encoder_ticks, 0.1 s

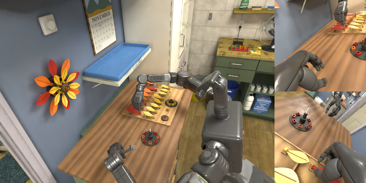R joints 107 35 -87 69 122 -76 -59, 599 -137 69, 0 -1 -100, -1 100 -1, 9, tips 15 30 124, 15 63 126, 6 44 74, -10 40 66, -21 39 60. L joints 66 63 -39 100 102 -65 -6, 533 248 63, -8 -37 -93, -78 60 -17, 26, tips 15 -26 124, 24 -68 126, 6 -67 125, -10 -40 66, -21 -39 60. Torso joints 146. Base. Camera 145 752 920, 38 -73 -57, -90 -42 -6
3269,2442,1054,2830,3440,1181,1381,9,15,30,124,15,63,126,6,44,74,-10,40,66,-21,39,60,2799,2764,1603,3186,3212,1305,1977,26,15,-26,124,24,-68,126,6,-67,125,-10,-40,66,-21,-39,60,146,0,0,2048

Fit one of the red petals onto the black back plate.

3260,2438,1057,2823,3439,1186,1371,9,15,30,124,15,64,126,6,44,74,-10,40,66,-21,39,60,2799,2764,1603,3186,3213,1305,1977,26,15,-26,124,24,-68,126,6,-68,125,-10,-40,67,-21,-39,60,146,0,0,2048
